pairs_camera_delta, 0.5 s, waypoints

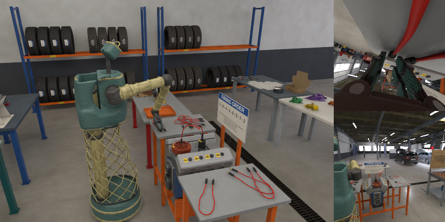R -66 178 2525, 28 74 -62, 95 -12 29, 28. Base. Camera 1128, -1 -93 -37

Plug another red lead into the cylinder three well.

position x=+0 y=+4 z=+2 rotation rx=+0.2 ry=-0.1 rz=+0.0 | base forward=+0 left=+0 turn_left=+0.0
